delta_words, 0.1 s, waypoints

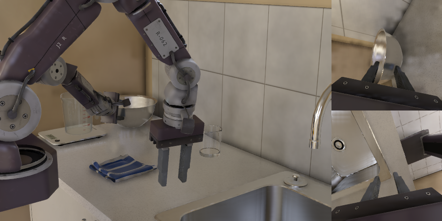R 15 440 1024, -7 99 15, -90 0 -43, 40. L -173 488 1780, 23 34 91, -9 94 -33, 46. Camera 575, 0 26 96, 100 0 0

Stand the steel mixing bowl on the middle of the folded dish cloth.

R near 1 L right 1 tipaway 0
